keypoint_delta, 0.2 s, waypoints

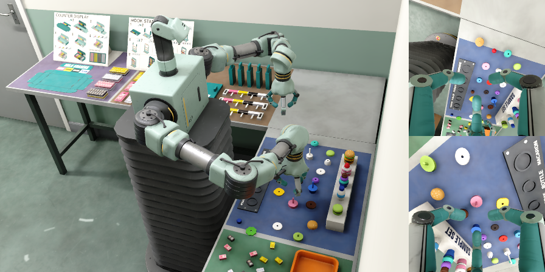R 192 1163 1114, 0 100 0, -13 0 99, 43, tips 0 -30 132, 25 15 133, -25 15 133. L 202 1054 1449, 0 100 0, 91 0 41, 46, tips 0 31 133, 27 -15 133, -27 -15 132. Base. Camera 1262, -7 62 78, 99 11 0

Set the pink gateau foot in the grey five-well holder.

R500526499501501496500501505t500500500i500500500m500500500 L500544499499501515504501487t500500501i500500500m500500500 B500500500
